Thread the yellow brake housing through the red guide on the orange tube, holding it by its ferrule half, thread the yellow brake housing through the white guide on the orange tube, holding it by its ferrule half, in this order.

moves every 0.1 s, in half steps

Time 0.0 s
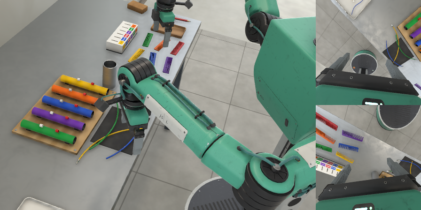C543 R527698562499600500532500405110e597614616 L504691418500600500469501595110e571648355

R502500498500500500460 L502500498
R501502496500496500460
R498504491500490502460
R493506482497478504460
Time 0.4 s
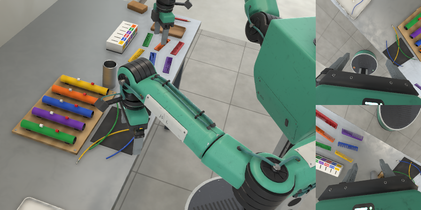C543 R526698561499600499537500407056e596615616 L504691418501600499469501595110e571648355

R489510471495464505460
R483514460492450511473
R475516448491436515500
R471518439492424519500
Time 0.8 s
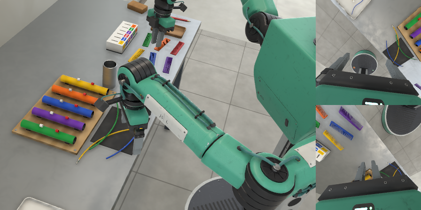C543 R521701552493599492570500429019e591624618 L504691418501600499469501595110e571648355

R466522432493414523500
R468522433495418526500
R475520442497430524500e462588505
R479516451498440522500e469600502
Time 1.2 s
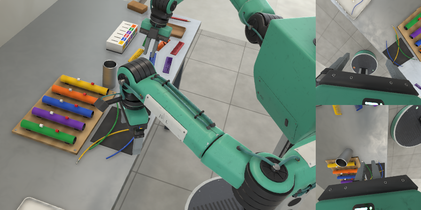C543 R515705539483597483596513476019e582642621 L504691418501600499469501595110e571648355

R479514453500442522500e470648498
R473516448501438525500e464674485
R472520444503434529500e463646470
R470520435506426534500
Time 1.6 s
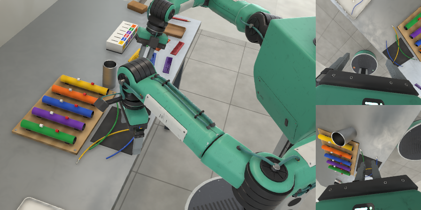C543 R510708530477594475595528515019e576672618 L504691418501600499469501595110e571648355

R469522429508418540500
R466524424512414545500
R464524424515416548500
R465524426517418550500
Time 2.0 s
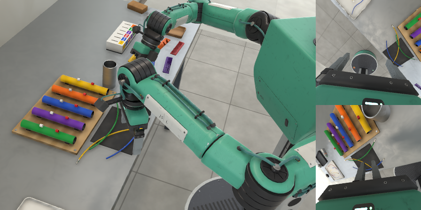C543 R503713514466588466558548566019e568689610 L504691418501600499469501595110e571648355

R465524426518420552500
R465524426520422555500
R465524426522424555500
R465524428525428558500
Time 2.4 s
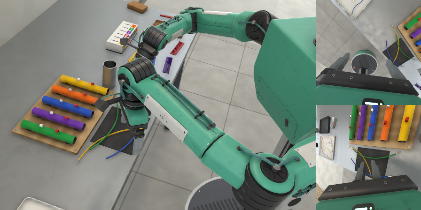C543 R494719497456578455485543589019e562698602 L504691418501600499469501595110e571648355

R465528428525430560500e479536463
R470536435524440554500e484536464
R471546441523448549500
R475552450519460540500
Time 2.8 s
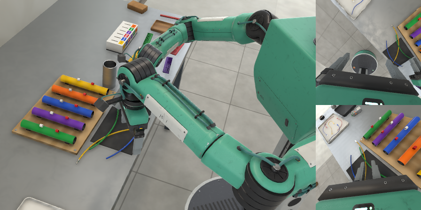C543 R487726484449568447438514577019e558705594 L504691418501600499469501595110e571647355

R479556461514470531500
R485554473508482520500
R489550484504490511500
R494540491
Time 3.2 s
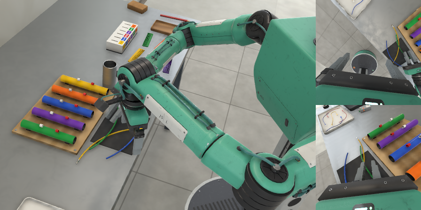C543 R484736478447565445428501570019e557710590 L504691418501600499469501595110e571647355

R497528495502500502500
R498514498
hold
R502500500
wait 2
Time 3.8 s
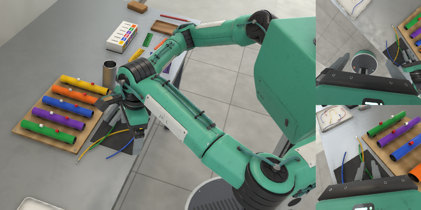C543 R483740478447565445428500570019e558711588 L504691418501600500469501595110e571647355

hold
hold
R504500499
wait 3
R500502500
R498504502
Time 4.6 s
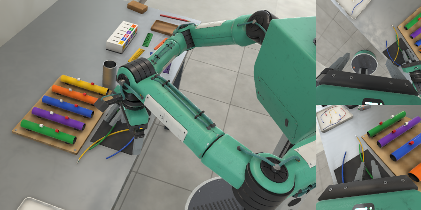C543 R483740478447565445428500570019e558711588 L504691418501600500469501595110e571647355

R495506505
R493506505
R493506505
R495506505
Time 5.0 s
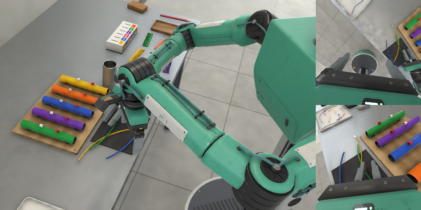C543 R481741479447564445428500570019e558711589 L504691418501600500469501595110e571647355

R495506505
R495506503
R493506503
R493506503
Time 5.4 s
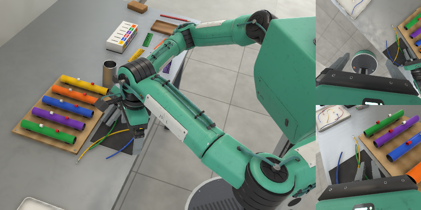C543 R480742479447564445428500570019e558711589 L504691418501600500469501595110e571647355

R495508503
R500510502
R502510502
R500510500
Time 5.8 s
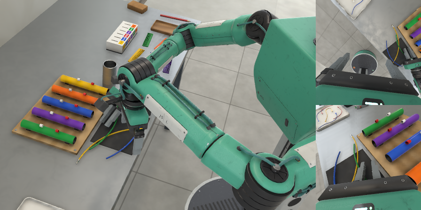C543 R479743480447565445428500570019e558711589 L504691418501600500469501595110e571647355

R500510500
R502512498
R502512500
R502512500e506510499
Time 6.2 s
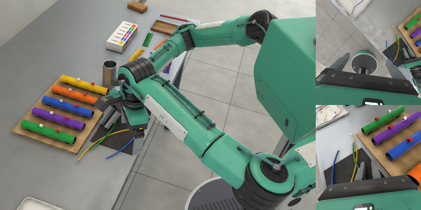C543 R479746480447564445428500570019e558712588 L504691418501600500469501595110e571647355

R502510500e506510499
R502510500
R502500500
R502500500500500500500
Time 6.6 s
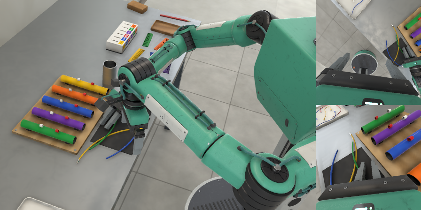C543 R479747480446564445429500570019e559713588 L504691418501600500469501595110e571648355

hold
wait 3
R502500498
hold
R507498497
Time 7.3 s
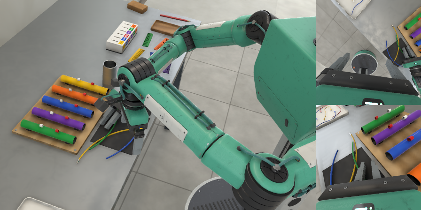C543 R479747480446564445429500570019e559713588 L504691418501600500469501595110e571648355

R513498498
R517498497
R519500496
R519500496
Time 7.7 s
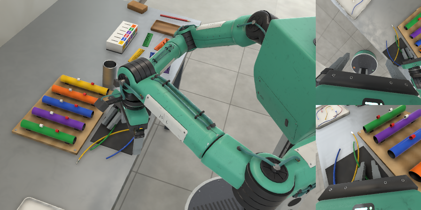C543 R482746480446564445429500570019e560713589 L504691418501600500469501595110e571648355

R517500495
R513498496
R503488496
R493476493
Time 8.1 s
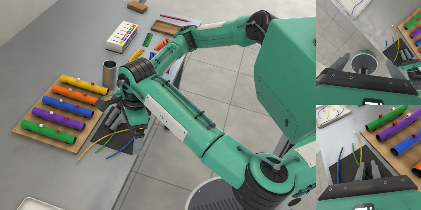C543 R484746479446564445428500570019e560713589 L504691418501600500469501595110e571648355

R484476477
R480484457
R474494446
R472498444
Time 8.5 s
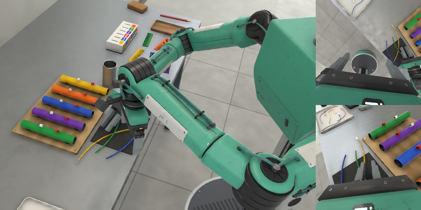C543 R480742473446564445428500570019e555715582 L504691418501600499469501595110e571648355

R477500451
R483502462
R492502480
hold
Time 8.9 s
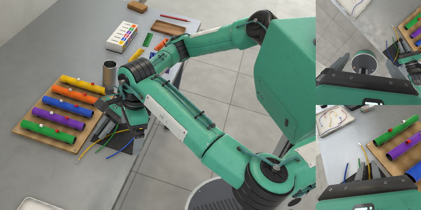C543 R475742463447564445428500570019e550717574 L504691418501600500469501595110e571648355

hold
hold
R500502498500498500494
R501506496e503506494
R501510496500498500500
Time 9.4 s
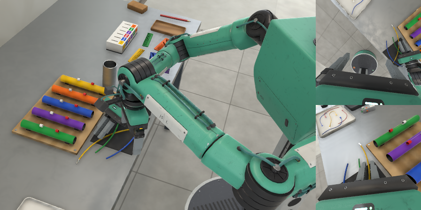C543 R475742463447564445428500569013e550718573 L504691418501600500469501595110e571647355

R501512496500498500500
R501510496
R501510496e494496501
R503510496500498500500e491490504
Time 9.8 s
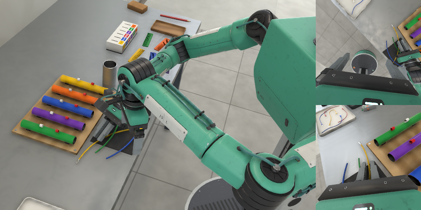C543 R475745462448564444427500569013e550718573 L504691418501600500469501595110e571648355

R500510498e491486506
R502512500e495490503
R502512500e500498502
R502510500e502502500
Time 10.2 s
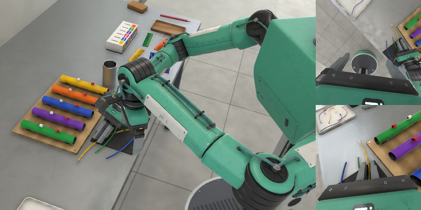C543 R475747462448564444427500568013e549716574 L504691418501600500469501595110e571647355

R502500500
hold
hold
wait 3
R502500500500500500488
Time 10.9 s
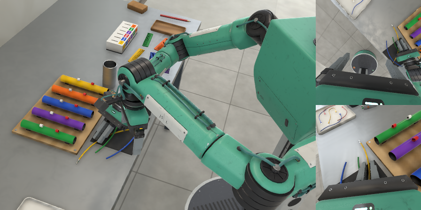C543 R475747462448564444427500568013e549716574 L504691418501600500469501595110e571648355

hold
hold
hold
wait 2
R502500498e496496501
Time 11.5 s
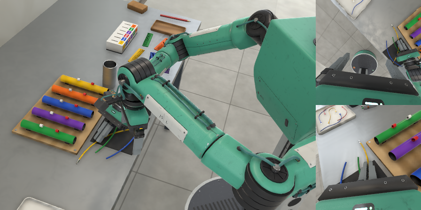C543 R475747462448564444427500568004e549716574 L504691418501600500469501595110e571648355

Re482472509
R502500498e468446516
R502500498e462432517
Re461430513
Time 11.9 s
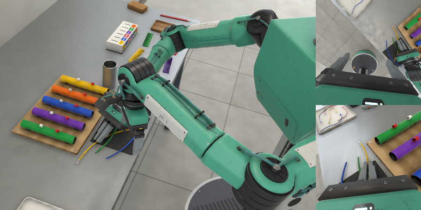C543 R475747462448564444427500568004e544707576 L504691418501600499469501595110e571647355

Re464432509
Re466434506
Re467436500
R504502499e468436496
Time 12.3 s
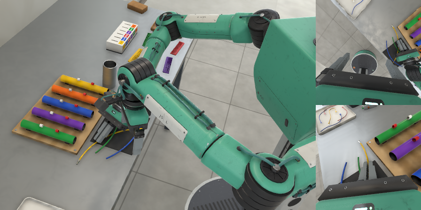C543 R475747462448564444427500568004e537693577 L504691418501600499469501595110e571648355

Re471436494
Re471436490
Re474440487
Re475442483
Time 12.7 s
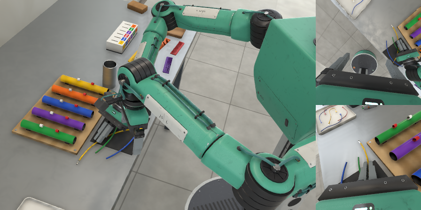C543 R475747462448564444427500568004e531681575 L504691418501600499469501595110e571647355

Re476444479
R504502501500498500500e478442479
Re478444475
Re479444471
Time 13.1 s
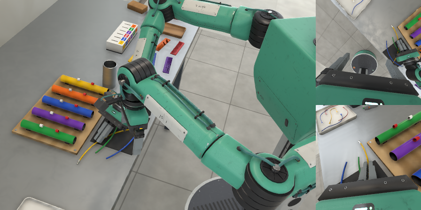C543 R475747462448564443427500568004e526669571 L504691418501600499469501595110e571648355

Re480446468
Re481448464
R504504499e482452466
Re485452462 Le500500500
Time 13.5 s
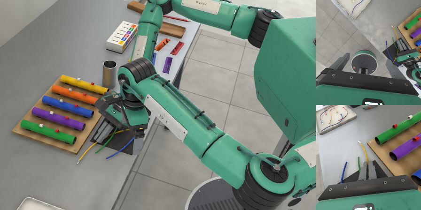C543 R474746462447563443427500568004e523658565 L504691418501600500469501595110e571647355

Re485450460
Re487458461
R502502498502498498500
R497502493502496500500e494484478
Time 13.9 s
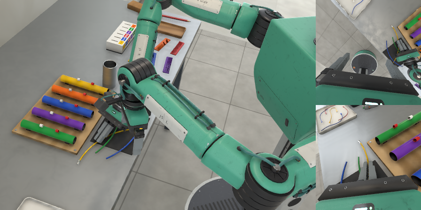C543 R474746462448564443426500568004e521650559 L504691418501600500469501595110e571647355

R491498484500492500500
R481496472500486500500
R473496460500480500500
R473492458500478502500
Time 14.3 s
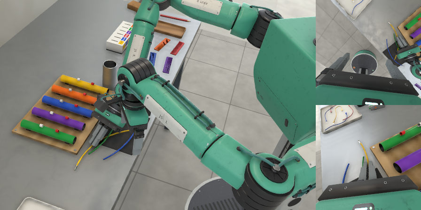C543 R470746456455564438419500559004e520648554 L504691417501600500469501595110e571647355

R476492457500478500500
R476492455500476500500
R477494451500476500500
R477494451500476500500
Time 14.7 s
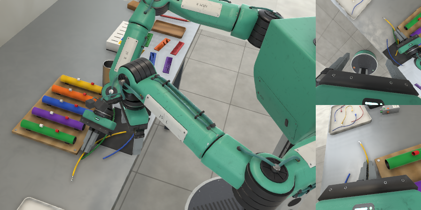C543 R465744446466564431410500544004e518650547 L504691418501600499469501595110e571647355

R481492451500476500500
R485492460500480502500
R490494469498486502500
R496498481500492500500
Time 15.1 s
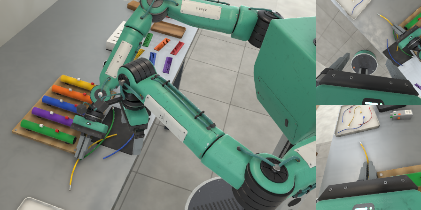C543 R462743439475564427405500532004e517653541 L504691418501600500469501595110e571647355

R500498492500496500500
hold
hold
hold
hold
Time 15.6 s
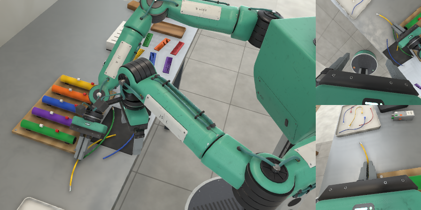C543 R461742438476564427405500531004e516653540 L504691418501600500469501595110e571647355

R503500505
R504498511
R508498520
R511496527
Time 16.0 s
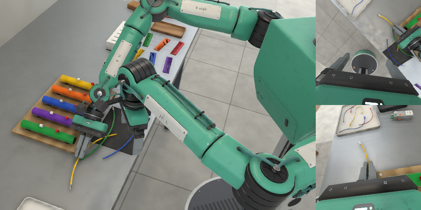C543 R462742440476564427405500532004e517652542 L504691418501600500469501595110e571647355

R514496531500502500500
R514496533
R513492529500504500500
R509484526500506500500
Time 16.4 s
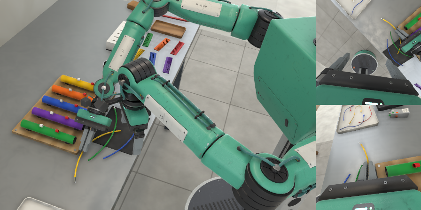C543 R464741447474564428406500533004e518650548 L504691418501600500469501595110e571647355

R510474520498510500500
R507468516498514500500
R506460511498516502500
R506458509498518502500
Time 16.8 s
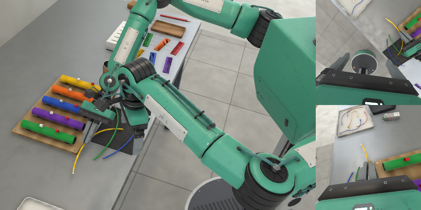C543 R466734450468563429409500542004e520643552 L504691418501600500469501595110e571647355

R506456509496518501500
R508454512495518503500
R508454512495514505500
R508456512495512505500
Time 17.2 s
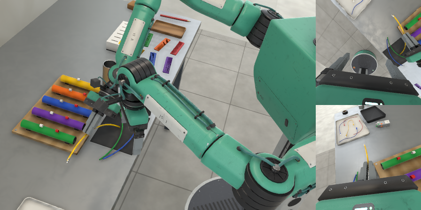C543 R467725452458560432415500553004e522635555 L504691418501600500469501595110e571647355

R504464509495508503500
R505476507
R504490503498502500500
hold
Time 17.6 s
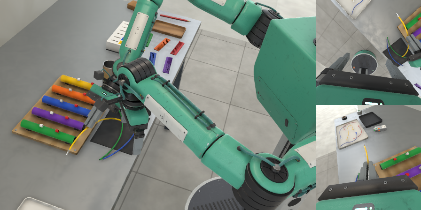C543 R468719454454558432417500556004e524632557 L504691418501600500469501595110e571647355

hold
hold
hold
hold
